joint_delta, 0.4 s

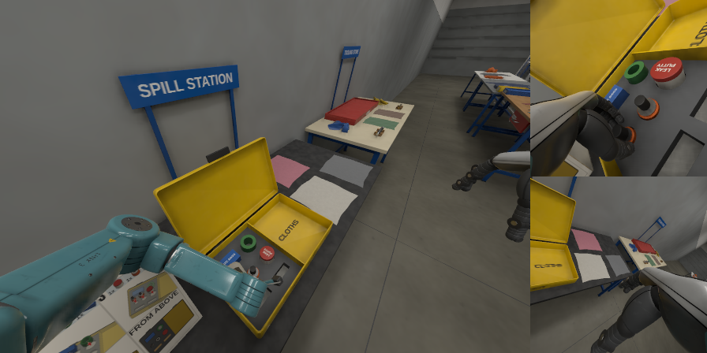R joints 65 71 -28 127 -104 99 -136, 400 -334 469, 0 0 -100, 100 0 0, 96, tips 15 -12 123, 21 106 124, 4 106 125. L joints 61 23 -112 106 28 -100 145, 348 141 59, 0 0 -100, -70 -71 0, 38, tips 15 -20 124, 21 -73 125, 4 -73 125. Torso joints 450. Base. Camera 115 15 701, 79 14 -60, 17 -99 0

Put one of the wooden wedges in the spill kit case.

L516514514536513476494510t501505500i500495500m501495500 B500500500
